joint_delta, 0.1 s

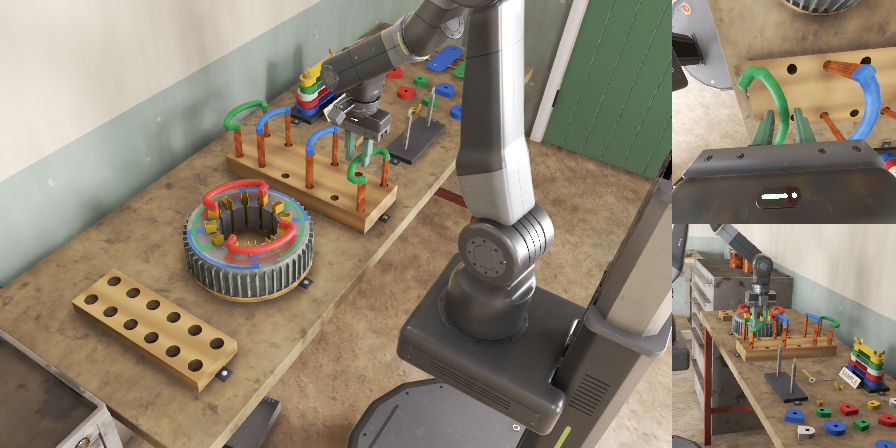R joints 12 26 103 0 51 -102, 431 -148 132, 0 0 -100, 100 1 0, 27. Torso joints 431. Base. Camera -65 776 891, 37 -64 -67, -84 -54 5

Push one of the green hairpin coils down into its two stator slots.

R499502502499495501494 B500500500
